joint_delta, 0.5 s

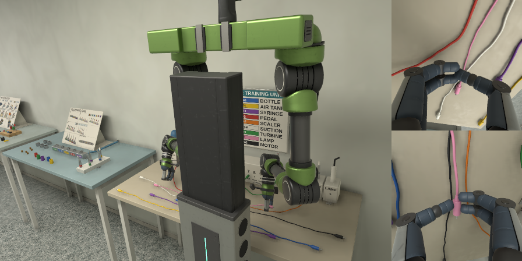R joints -41 -15 102 13 -112 27, 264 -43 46, 18 6 -98, 94 28 19, 7, tips 0 -13 128, 12 11 130, -12 12 131. L joints 62 5 80 -31 -111 -51, 201 565 46, 0 0 -100, -96 -26 0, 0, tips 0 5 128, 12 -4 130, -12 -4 130. Torso joints 828. Base. Camera -800 -516 866, 72 60 -33, 62 -78 -8

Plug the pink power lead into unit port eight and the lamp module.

R500500500500500500493t500505497i500495498m500495498 L546552423468570431521t500514501i500486500m500486500 B500500500
